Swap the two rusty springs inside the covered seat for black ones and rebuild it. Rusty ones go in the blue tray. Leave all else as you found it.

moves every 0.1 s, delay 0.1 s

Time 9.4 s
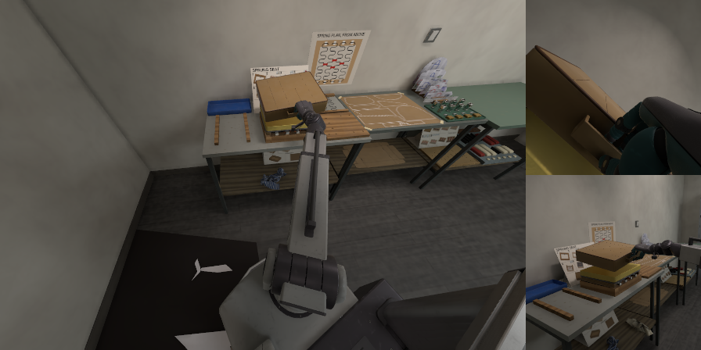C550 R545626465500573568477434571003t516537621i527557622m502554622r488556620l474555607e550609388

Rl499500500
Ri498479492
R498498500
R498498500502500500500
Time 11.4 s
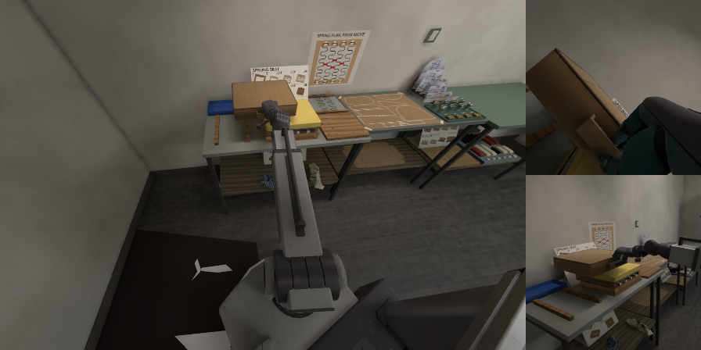C550 R497626463497580560470442575004t516539621i517560622m504554622r488554619l473555607e513604388

R440500498500498500500
R441501497
R440501497t504537477i503476491m500488493
R440501497
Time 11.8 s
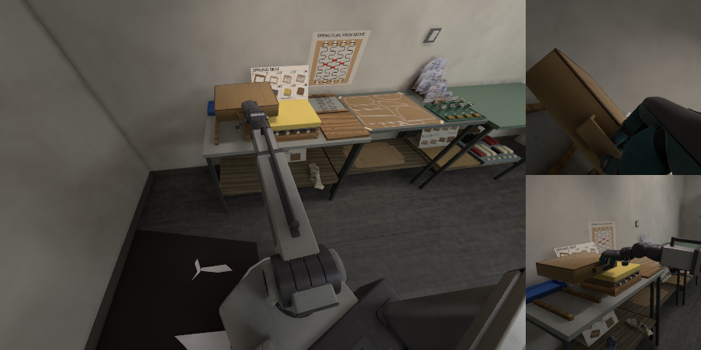C550 R475626461496581559468443576004t516539621i517560622m504554622r488554619l473555607e499604388

R444501497
R449502497
R463510498
R478517499
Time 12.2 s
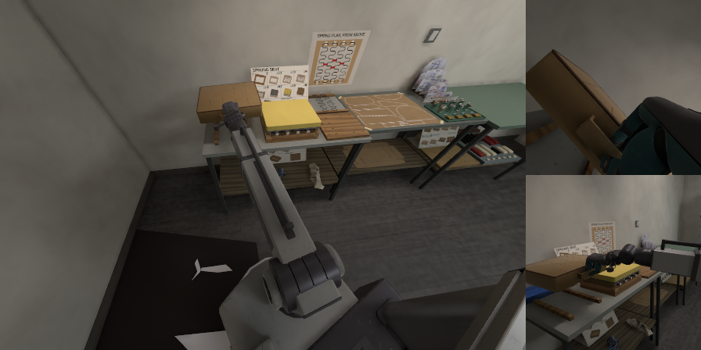C550 R451628460496581559468443576003t515539621i518560622m501553622r488554619l473555607e476606388

R491517500503499501500
R498512500
R501505500
Rt504537477m504487493
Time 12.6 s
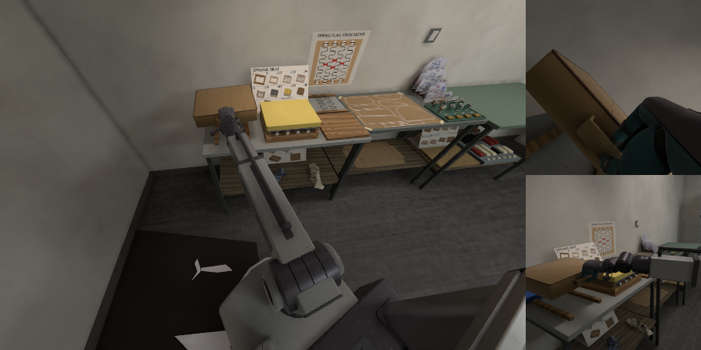C550 R448634460495580560468442575003t515539621i518560622m501553622r488554619l473555607e474610388

hold
hold
hold
hold
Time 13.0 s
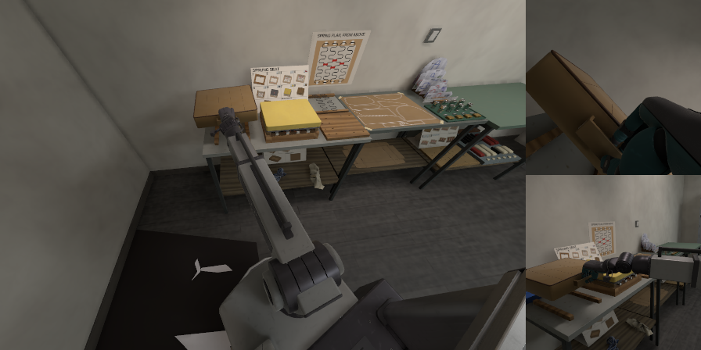C550 R448634460495580560468442575003t514538621i518560622m501553622r488554619l473555607e474611388

R502500501r500496499
hold
R502499500
hold
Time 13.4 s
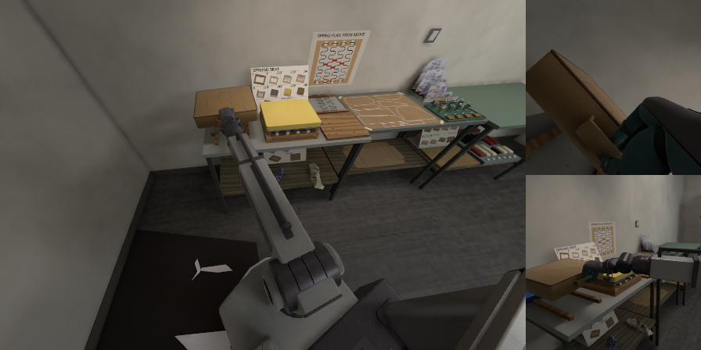C550 R449634460495580560468442575003t514538621i518560622m501554622r487555620l473555607e475611388

Rt503537478i502476491r501495498
R500500501
R500503501501501501500
R500507500501502501500i500478491m504487492
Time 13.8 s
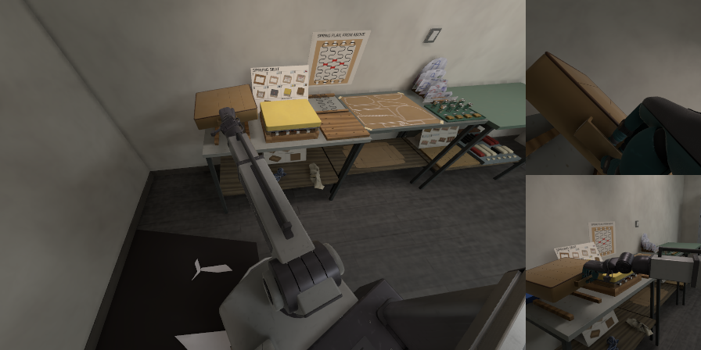C550 R449635460495580560468442575003t514538621i520558622m501554622r487555620l473555607e475611388

R501513499502503502500t504538477i499480492
R501519499502504503500
R500524499i499482493m504486492l500498500
R500527499501502501500i496484494
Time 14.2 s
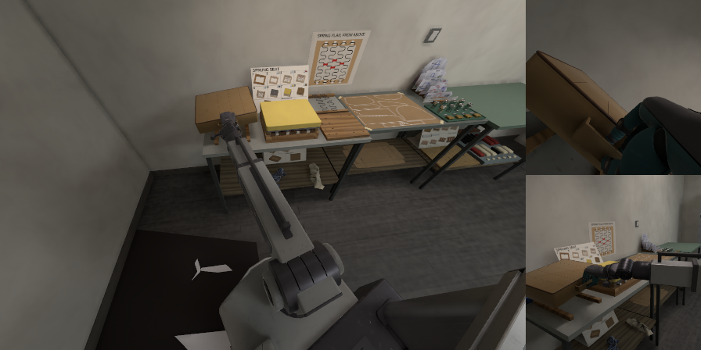C550 R449641460496580560473441576003t513538621i525557622m501553622r487556620l473555607e474616387

R500529500500501501500
R500529501t505538477i497483494m501487493r501492497
R501527501500500500500i498481493m501488493l499500500
R501522501500500500500i498479492m502486492
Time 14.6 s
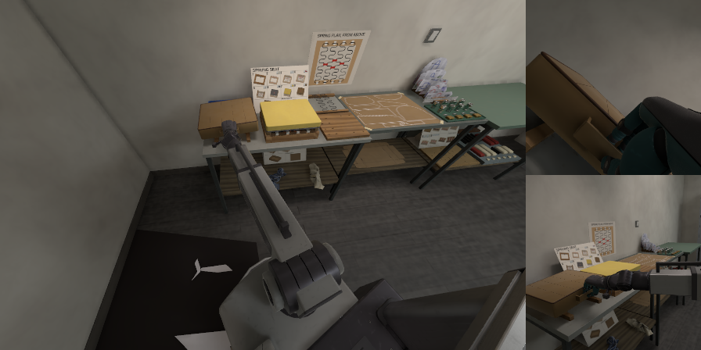C550 R449655460496580559474442577004t513538621i523560622m502554622r487556620l472554607e473628387

R501516501500500500500
R501511501499500500500i495481493m500488493r501493497l500501500
R500508501t505538477i491486495m500489494
R500506501500500500500t506539476r501490496l501498500
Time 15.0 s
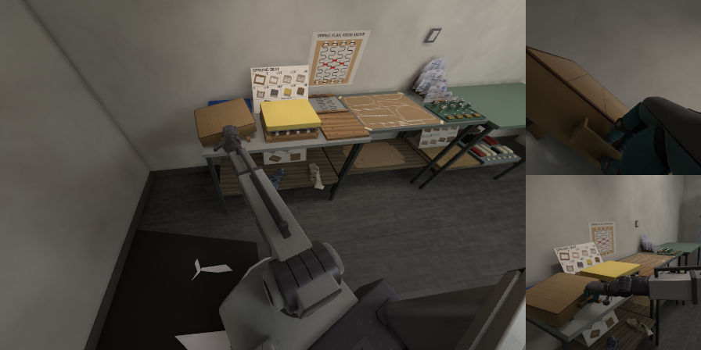C550 R449661460496582557474444578003t512538621i524556622m504555623r486558621l472556607e473632388

R501504501t508538477i496485494m501487493l502496499
Ri499481492m499488493l502497499
Rm498489494r502491497l500499500
hold
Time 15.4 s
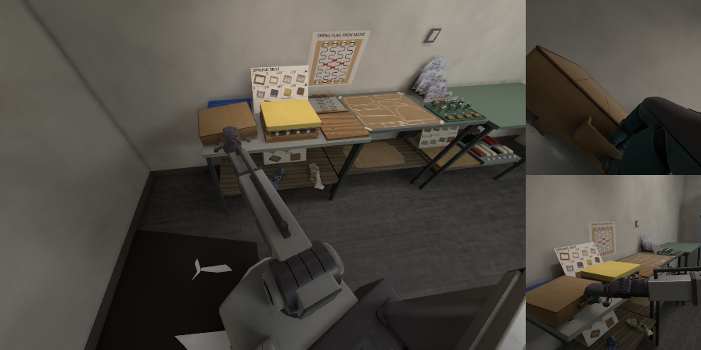C550 R449662460496582557474444579003t512538621i520557621m504554623r485557621l473553607e473633388

R500499501500500500500t506530484i500486495m501491495r502493498l499503501
Rt502511496i501495499m502496498r501498499l500501500
Rt501500500i501500500m502500500r500501500l501500500
Rt500499500i500501500m501501500
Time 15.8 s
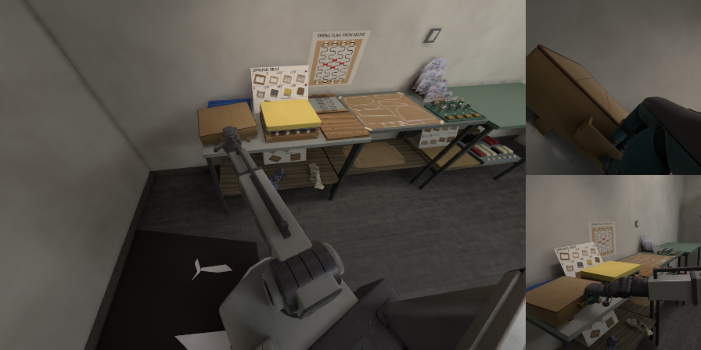C550 R449662460496583556474445579006t512536622i520559622m505555623r486558621l473554607e473633389

R501499500r500501500l501500500
Rt500501499i500501499m500501499l500501500
Rt500499499i500505500m500503499r499504500l499504500
Rt501494500i500509500m499508500r500507499l500506500
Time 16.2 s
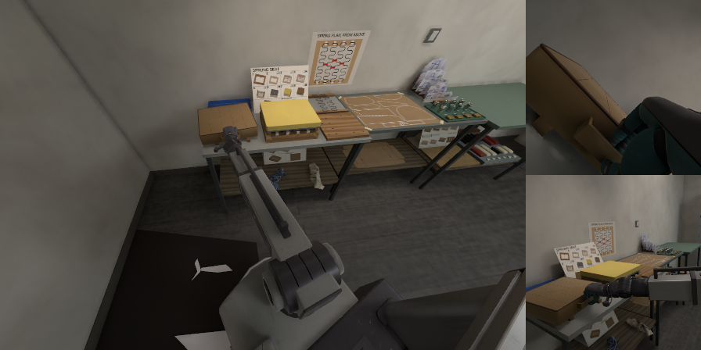C550 R449662460496582557474444579009t512535621i520561622m505557622r485560621l473555607e473633388

Rt503493500i500509501m499508500r501506499l499509501
Rt503496501i501505501m499505501r502504499l500508501
Rt502500500i501505501r502501499l500506500
R500501501501501500500i501505501l500503500
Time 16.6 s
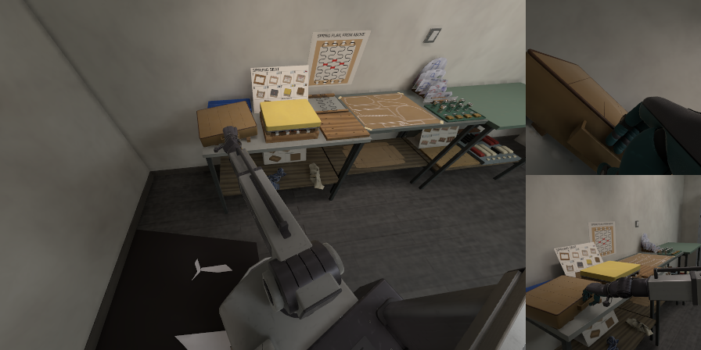C550 R449662460496582557474444579021t514529622i520566622m504564623r487566620l472564608e473633388

R500501501503502499500i501506501
R500502500505503499500i501507501l500501500
R499502500506503499500i501507501
R499502500505503499500i500506500
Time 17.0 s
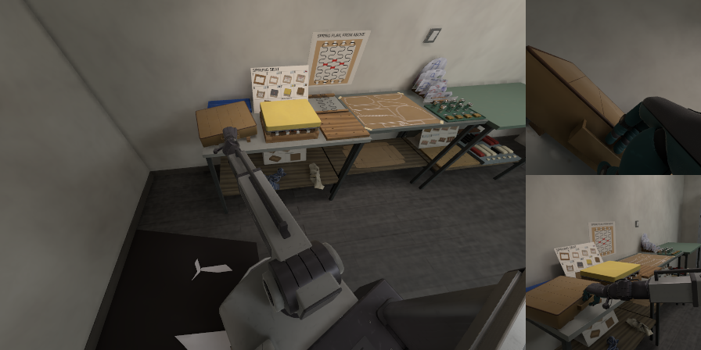C550 R449662460499578562476440576022t515530622i521569623m504565623r488566619l472567608e471636386

R499501500504502499500
R500496501i500505500
R500491501
R500487501
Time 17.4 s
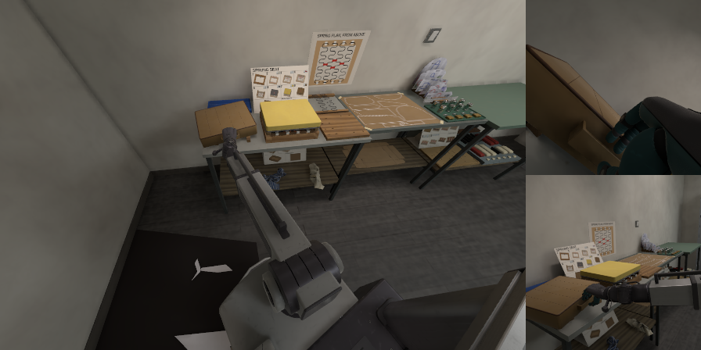C550 R449661460501576565477437574022t515530622i521570623m504565623r488566619l472567608e470637385

R500483500
R500479500
R500477501i500500501
R500481501i500496500
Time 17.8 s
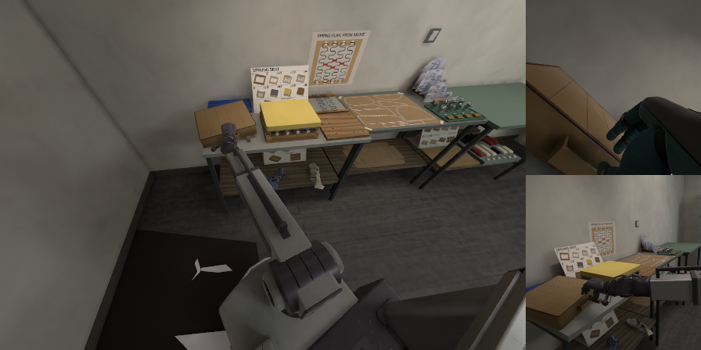C550 R449653459501576565477437574024t515530622i521574623m504565623r488566619l472567608e470631385

R500487501i500494500
R500493500i500494499
hold
Ri500497500
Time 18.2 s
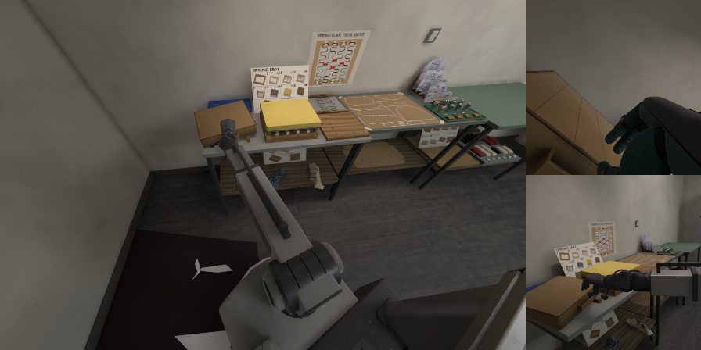C550 R449648459501576565477437574021t515530622i521568623m504565623r488566619l472567608e470626385

Ri500497500
hold
hold
R500501501
hold
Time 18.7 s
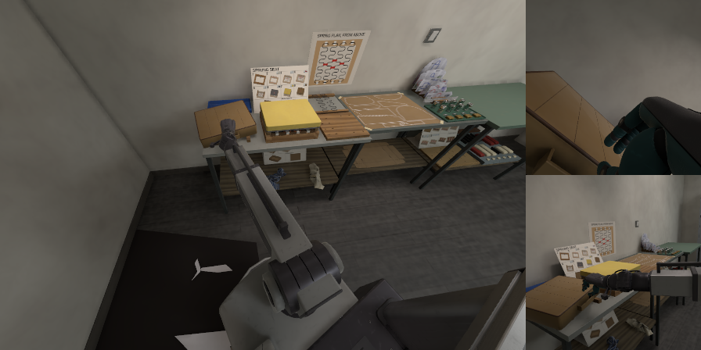C550 R449648459501576565477437574019t515530622i521564623m504565623r488566619l472567608e470626385

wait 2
Rt500499501i500503501
Rt500491502i500512501m500506501r500496498l500499500
Rt500477503i501526500m501520502r501484491l503490498
Rt500467501i502532497m502532501r502473477l507475487
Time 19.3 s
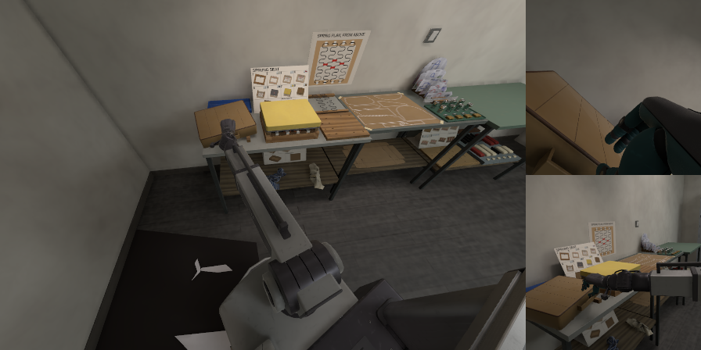C550 R449649459501576565477437574030t515525623i521572624m504568624r488563618l472566608e470626385

Rt501471498i502527495m502533498r503472464l509469471
Rt500480497r502483473l506478468
Rm501510498r501495485l503492480
Rr501499496l502498491
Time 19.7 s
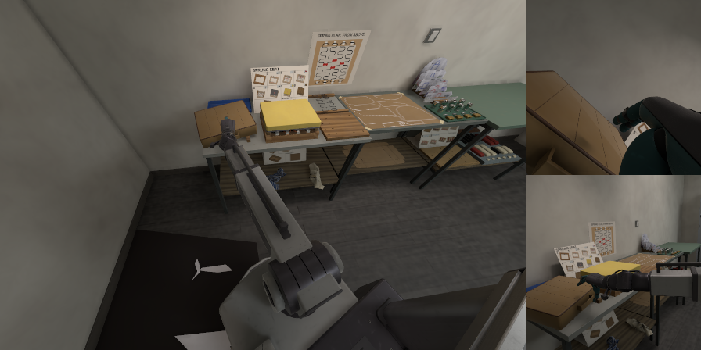C550 R449649459501576565477437574093t515491622i523603619m506604623r491533583l480533576e470626385

Rr501499497
R502501502t500504500i500497501m500496500r500498496l501499495
R505502504500499501500t500505500i500496501m500495500
R513503509500498502500t500505500i500496501m500495500
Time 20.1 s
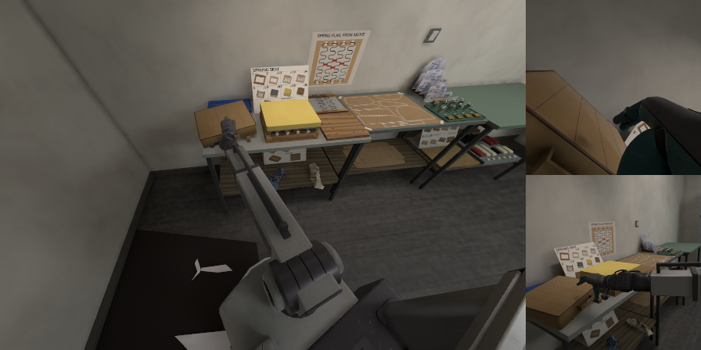C550 R450649460500576565476437574093t515493622i523601620m506602623r491531579l481532571e471626386

R526504514501498503500t500504500m500496500r500500499
R539502517503497506500l501500500
R551499518507496508500i500499501
R559496511510493510500t500501500i500497501m500499500
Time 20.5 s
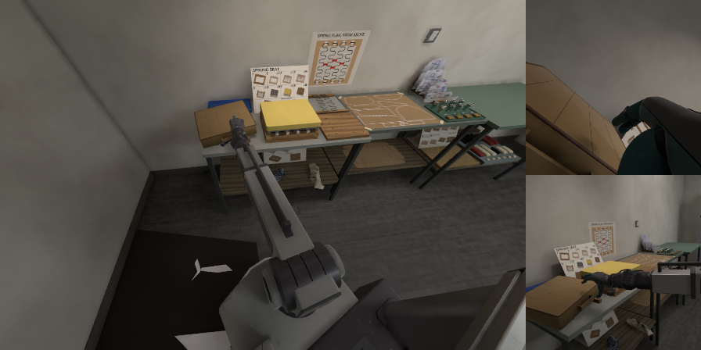C550 R464649467492572568478432570086t515497622i523599620m506598623r491531578l482532570e487630391

R562497500513490511500i500498501
R564497489515490511500
R564496483517492511500
R563495483520496510500
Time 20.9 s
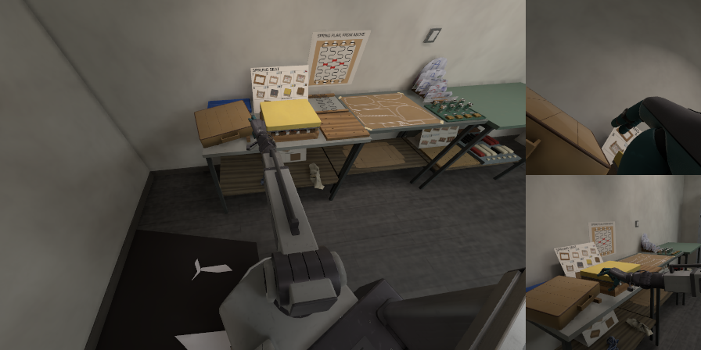C550 R490647464472554579482416551085t515498622i523597621m506597623r491531578l482532570e515639387

R563494488522500509500
R563496495523503508500
R563500500522506507500
R561504504521508506500
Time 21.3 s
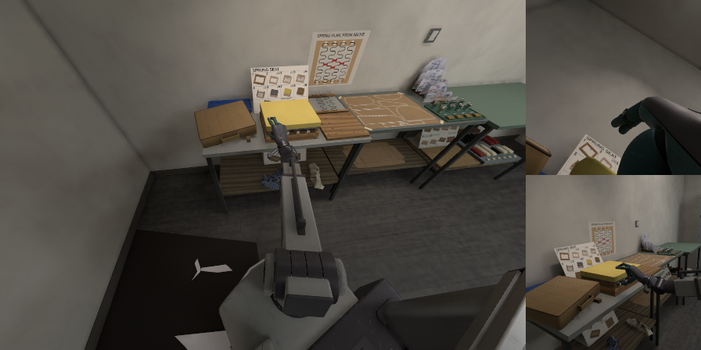C550 R513644461468527591492404526085t515498622i523597621m506597623r491531578l482532570e531649385

R559508508520510505500
R555510509517510504500
R546511508514510502500
R534509505510508502500
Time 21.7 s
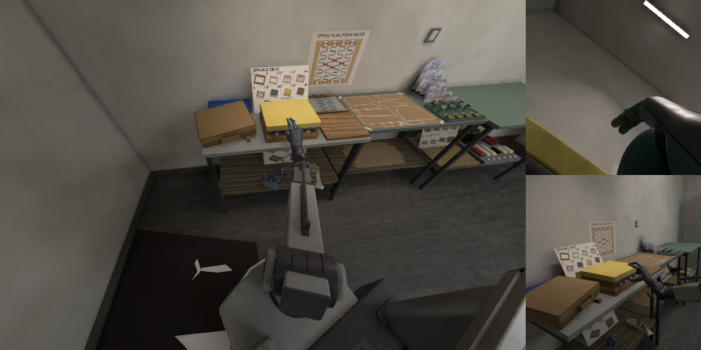C550 R539647463481498598500400498085t515498622i523597621m506597623r491531578l482532570e548666392

R522507504507505501500
R511504503504503501500
R504501502
R500500501
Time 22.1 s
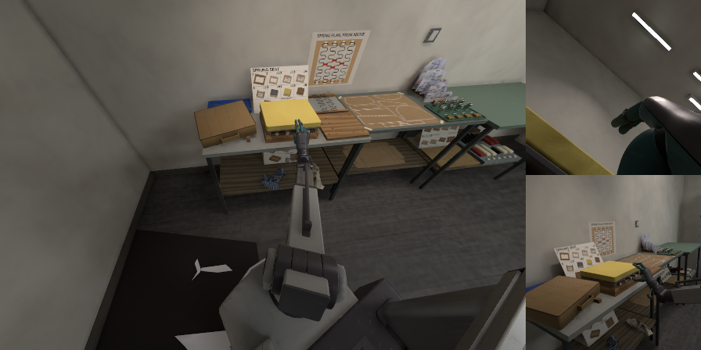C550 R546648464486490599502400491085t515498622i523597621m506597623r491531578l482532570e552671395

hold
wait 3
R498500501
hold
hold
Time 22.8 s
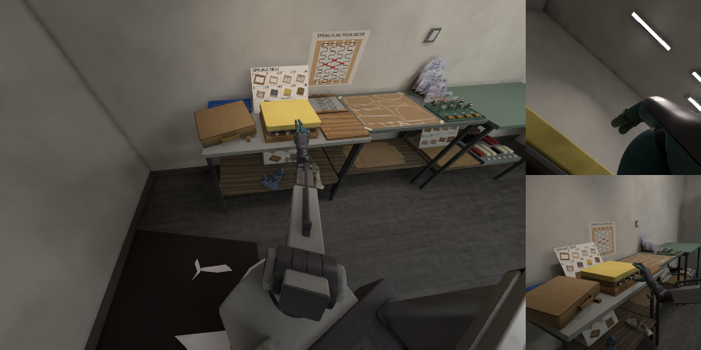C550 R545648464487490599502400491085t515498622i523597621m506597623r491531578l482532570e551671395

hold
R499500506499500499500
R498500512
R497501517
R496501519
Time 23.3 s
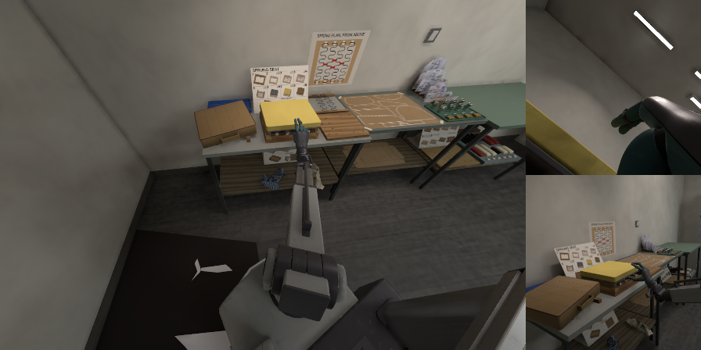C550 R545648468486491599501400491085t515498622i523597621m506597623r491531578l482532570e551671399

R496500520
R496500520
R497501517
R498500513t500501500i500498500m500498500
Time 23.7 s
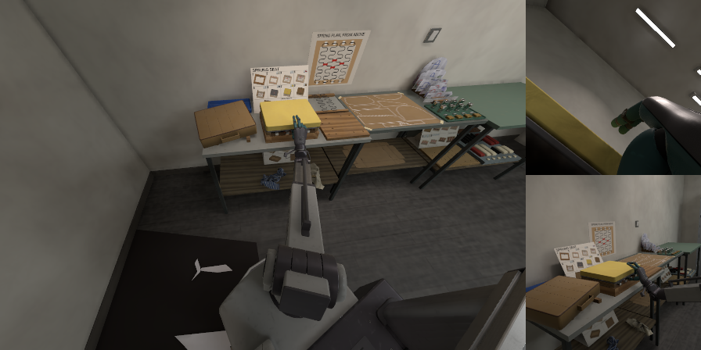C550 R544648476486491599501400491085t515498622i523597621m506597623r491531578l482532570e550671407

R499499507t500505500i500495501m500495500
R499499503i500497501m500495500
R499498501t500505500i500498501m500495500
Rt500504500i500496501m500495500
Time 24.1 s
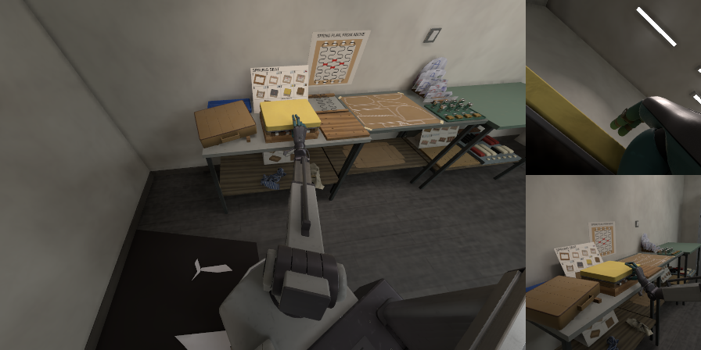C550 R543648478486491599501400491077t515501622i523593622m506593623r491531578l482532570e550671408

R499497501t500499500m500495500
R499496501i500495501m500495500
R500496500i500496500m500495500
R500497501m500495500
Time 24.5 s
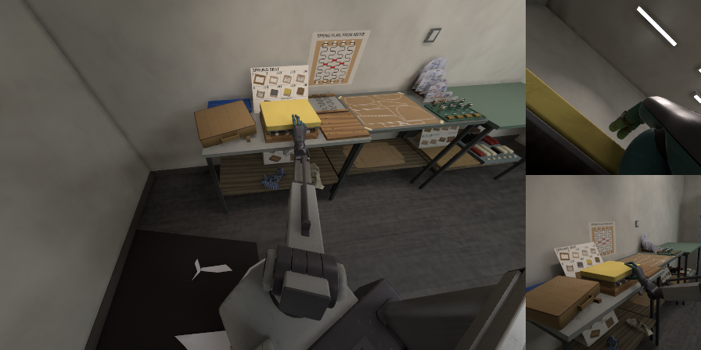C550 R543647478486492599501400492073t515500622i523588623m506587623r491531578l482532570e550670408

R499497501i500497500m500495500
R499496501499500500500t500501500i500495500m500495500
R499496501i500494500m500495500
R499497501m500495500
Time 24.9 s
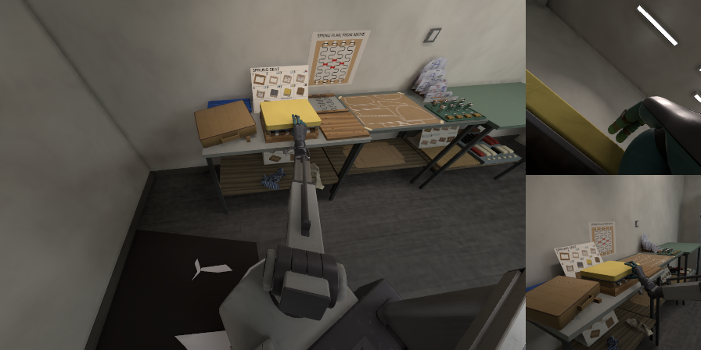C550 R543645478486493599501400493067t515499622i523582623m506580623r491531578l482532570e550668408

R499497501t500501500i500495500m500495500
R499497501i500495500m500495500
R499497501i500495500m500495500
R499496501t500501500i500495500m500495500
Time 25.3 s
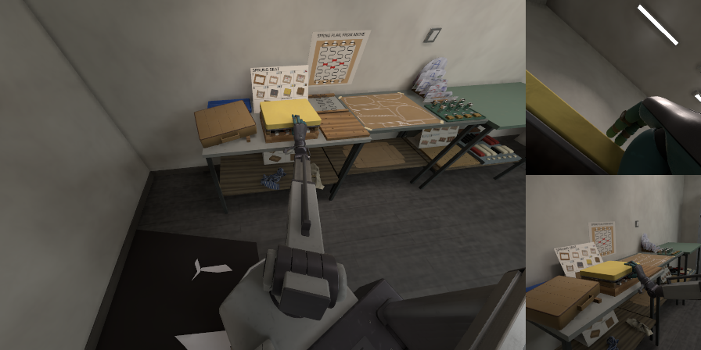C550 R543644478487493599501400493061t515499622i523576623m506574623r491531578l482532570e550667408

R500496501i500495500m500495500
R500496501i500495500m500495500
R499497502t500501500i500495500m500495500
R499497502i500495500m500495500
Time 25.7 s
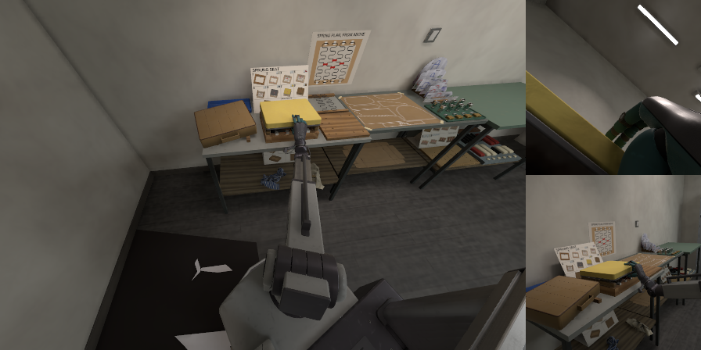C550 R543643479486493599501400493056t516498622i523571623m506568623r491531578l482532570e550666408

R499496501i500495500m500495500
R499496501t499501500i500495500m500495500
R499496501i500495500m500495500
R500497501t500501500i500495499m500495500
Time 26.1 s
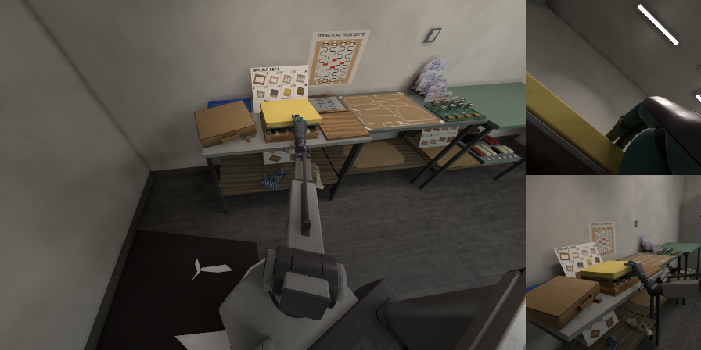C550 R543642479486493599501400493051t515498622i523565623m506562623r491531578l482532570e550665408

R500497501t500501500i500495499m500495500
R499497501t500501500m500495500
R499497501t500501500i500499500m500495500
R499497501t500501500m500495500
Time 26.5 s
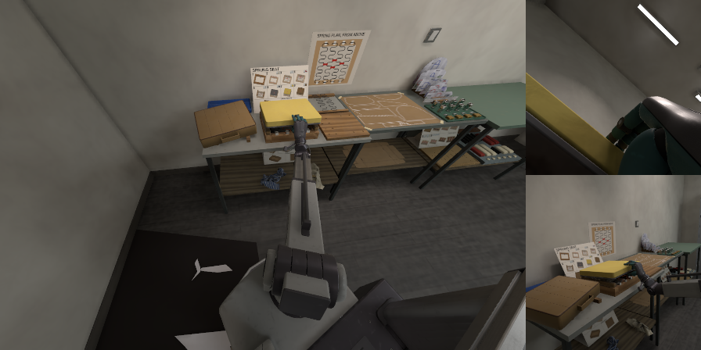C550 R543641479486493599501400493046t515497622i523559622m506556623r491531578l482532570e550664409

R499497501499500499500t500501500
R499496501i500498500
R500496501500500500500t500501500i500497499
R500497501i500496499
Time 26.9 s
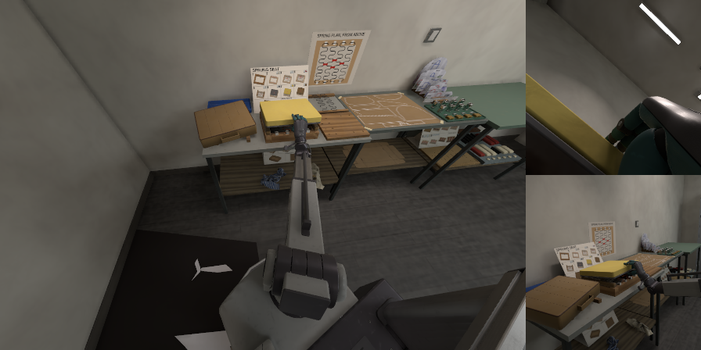C550 R543639479486494599500400494045t515495622i523558622m506552623r491531578l482532570e550663408

R499497501
R499497501i500502501
R499497501i500502501
Ri500498500
